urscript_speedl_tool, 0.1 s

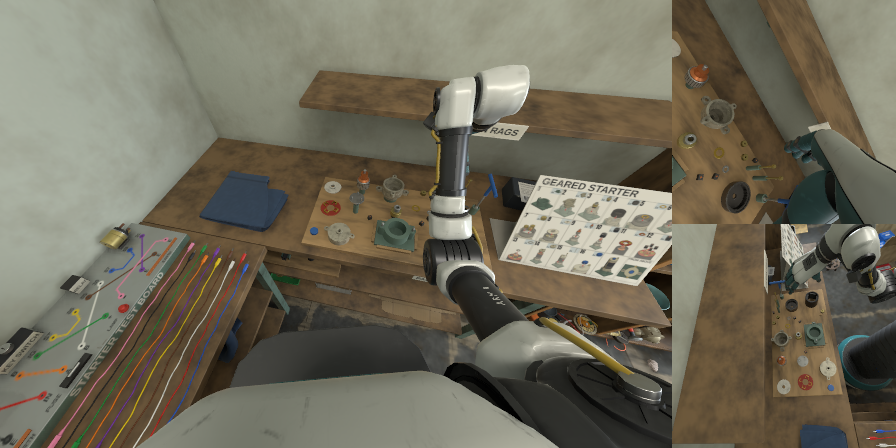R 318 373 491, 31 95 -7, -1 8 100, 96, tips 15 -12 123, 21 106 124, 4 106 125, -13 107 122, -28 104 102. Base. Head -4 53. Camera 717, 0 81 59, 100 0 0

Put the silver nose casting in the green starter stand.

speedl(in_tool([0.003, 0.004, 0.000, 0.00, 0.00, 0.00]), a=5)
rq_move(0)
set_thumb([0.000, 0.000, 0.000])
set_index([0.000, 0.000, 0.000])
set_middle([0.000, 0.000, 0.000])
set_ring([0.000, 0.000, 0.000])
set_little([0.000, 0.000, 0.000])
set_base([-0.007, -0.083, 0.55])
set_head([0.00, 0.00])
